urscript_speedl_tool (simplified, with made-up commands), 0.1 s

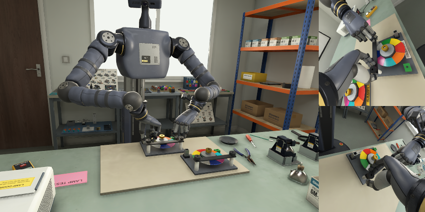R -37 364 823, 0 100 0, 68 0 73, 27, tips 15 25 124, 24 68 126, 6 67 125, -9 40 65, -22 39 59. L 114 363 868, 0 100 1, 80 -1 60, 26, tips 15 -26 124, 23 -68 125, 7 -68 125, -9 -40 66, -22 -39 59. Base. Camera 444, 1 24 97, 100 -3 0

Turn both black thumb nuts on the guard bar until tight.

right: speedl(in_tool([-0.007, -0.001, -0.002, 0.02, -0.01, -1.98]), a=5)
right: rq_move(181)
right: set_thumb([0.000, 0.000, 0.000])
right: set_index([0.000, 0.000, 0.000])
right: set_middle([0.000, 0.000, 0.000])
right: set_ring([0.000, 0.000, 0.000])
right: set_little([0.000, 0.000, 0.000])
left: speedl(in_tool([0.000, 0.000, 0.000, 0.01, -0.06, -2.04]), a=5)
left: rq_move(184)
left: set_thumb([0.000, 0.000, 0.000])
left: set_index([0.000, 0.000, 0.000])
left: set_middle([0.000, 0.000, 0.000])
left: set_ring([0.000, 0.000, 0.000])
left: set_little([0.000, 0.000, 0.000])
set_base([0.000, 0.000, 0.00])
